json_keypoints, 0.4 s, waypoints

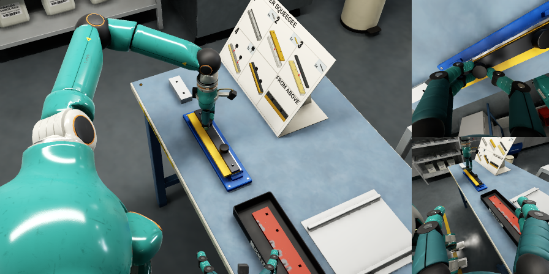R 335 -46 242, 24 86 -45, 96 -26 2, 126, tips 0 -75 146, 12 74 147, -12 74 147. L 391 477 70, 0 -1 -100, -32 -95 1, 18, tips 0 19 146, 12 -18 147, -12 -15 146. Base. Camera 178 -422 1120, 14 62 -77, 98 -22 1
{"right": {"points": [305.5, -149.4, 296.6, 264.0, -27.2, 241.2, 405.0, -65.5, 243.6], "thumb": [0.0, -74.9, 145.6], "index": [11.5, 73.6, 146.7], "middle": [-11.5, 73.6, 146.7]}, "left": {"points": [391.2, 478.4, 190.3, 385.0, 458.8, 70.6, 397.2, 495.0, 70.1], "thumb": [0.0, 18.5, 145.7], "index": [11.5, -18.3, 146.7], "middle": [-11.5, -15.2, 145.8]}, "base": [0.0, 0.0, 0.000]}

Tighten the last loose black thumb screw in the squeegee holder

{"right": {"points": [306.0, -149.2, 296.4, 264.5, -26.9, 241.0, 405.4, -65.3, 243.4]}, "left": {"points": [391.8, 481.3, 190.3, 381.8, 476.3, 70.2, 403.9, 483.3, 70.3], "thumb": [0.0, 6.5, 141.3], "index": [11.5, -8.7, 143.9], "middle": [-11.5, -10.3, 143.8]}, "base": [0.1, 0.0, 0.000]}
